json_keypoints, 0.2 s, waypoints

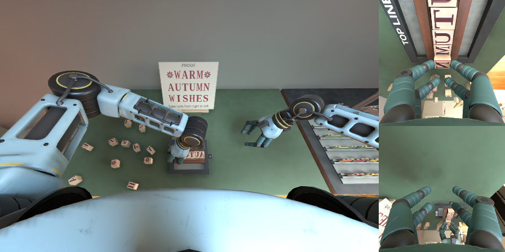R 343 -256 91, -2 39 -92, -100 -7 0, 38, tips 19 -27 131, 19 27 131, -19 28 131, -19 -28 131. L 287 69 61, 1 39 -92, -100 0 -1, 25, tips 19 22 131, 19 -20 131, -19 -11 129, -19 13 129. Base. Head 0 60. Camera 119 -2 586, 50 0 -87, 0 -100 0
{"right": {"points": [345.6, -302.5, 201.8, 371.8, -253.9, 91.3, 313.5, -257.8, 91.2], "thumb": [18.6, -27.3, 131.5], "index": [18.6, 27.3, 130.8], "middle": [-18.6, 27.7, 130.9], "ring": [-18.6, -27.7, 130.9]}, "left": {"points": [286.6, 22.1, 170.8, 264.9, 69.5, 60.4, 310.1, 69.4, 60.7], "thumb": [18.9, 21.5, 130.7], "index": [18.6, -19.9, 131.3], "middle": [-18.6, -10.5, 128.5], "ring": [-18.6, 13.0, 128.8]}, "base": [0.0, 0.0, 0.000], "head": [-0.001, 1.050]}

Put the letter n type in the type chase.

{"right": {"points": [345.6, -302.5, 201.8, 371.9, -253.9, 91.3, 313.4, -257.8, 91.2], "index": [18.6, 27.5, 130.7], "middle": [-18.6, 27.1, 131.2], "ring": [-18.6, -27.0, 131.2]}, "left": {"points": [286.5, 21.9, 161.9, 272.0, 69.0, 51.4, 302.8, 69.0, 51.6], "thumb": [18.9, 15.3, 129.2], "index": [18.6, -9.5, 128.4], "middle": [-18.6, -9.9, 127.9], "ring": [-18.6, 12.7, 128.6]}, "base": [0.0, -0.1, 0.000], "head": [0.001, 1.049]}
